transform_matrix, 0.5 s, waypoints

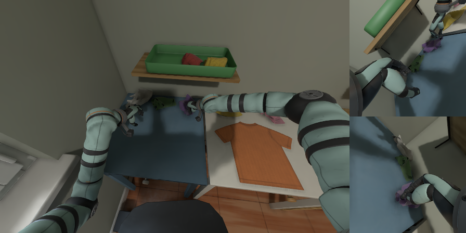R 625 -129 821, 18 -5 -98, 78 62 11, 0, tips 11 46 100, 17 38 102, 2 45 105. L 511 147 913, 24 -9 -97, -90 34 -26, 43, tips 13 -12 104, 18 -67 105, 4 -67 105. Base. Head -3 41. Camera 153 -5 1345, 65 -4 -76, -5 -100 1
right matrix: -0.603 0.777 0.179 0.625 0.784 0.619 -0.049 -0.129 -0.149 0.111 -0.983 0.821; gripper: 0.000; thumb: 0.011 0.046 0.100; index: 0.017 0.038 0.102; middle: 0.002 0.045 0.105
left matrix: -0.351 -0.905 0.242 0.511 -0.937 0.338 -0.091 0.147 0.001 -0.259 -0.966 0.913; gripper: 0.043; thumb: 0.013 -0.012 0.104; index: 0.018 -0.067 0.105; middle: 0.004 -0.067 0.105
base: 0.000 0.000 0.000
head: -0.049 0.719

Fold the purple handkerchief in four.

right matrix: -0.466 0.870 0.162 0.599 0.880 0.474 -0.019 -0.120 -0.093 0.133 -0.987 0.848; thumb: 0.016 0.062 0.089; index: 0.016 0.026 0.095; middle: 0.004 0.035 0.100
left matrix: -0.350 -0.905 0.242 0.511 -0.937 0.338 -0.091 0.148 0.001 -0.259 -0.966 0.913; index: 0.018 -0.068 0.105
